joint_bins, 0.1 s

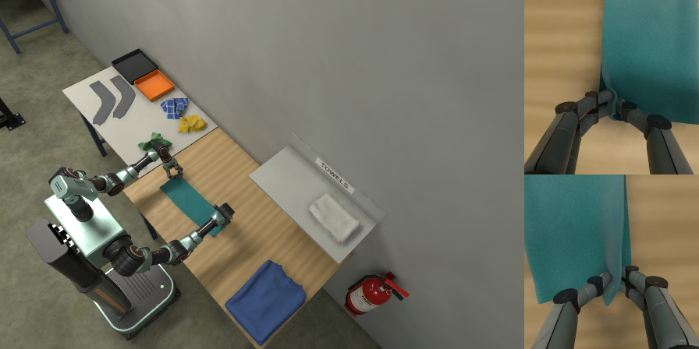R joints 30 2 69 12 -94 -2, 593 -210 25, 8 18 -98, 100 3 9, 0, tips 0 -8 145, 12 9 147, -12 9 147. L joints 26 5 72 27 -93 1, 580 190 26, 10 -37 -92, -100 -3 -9, 0, tips 0 10 145, 12 -8 146, -12 -7 146. Torso joints 751. Base. Camera 58 -807 1944, 41 30 -86, 71 -69 10

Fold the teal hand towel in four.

126 128 131 128 130 128 42 128 119 127 128 135 127 128 136 128 129 127 127 127 128 128 47 128 136 128 128 120 129 128 120 128 128 128 128 128
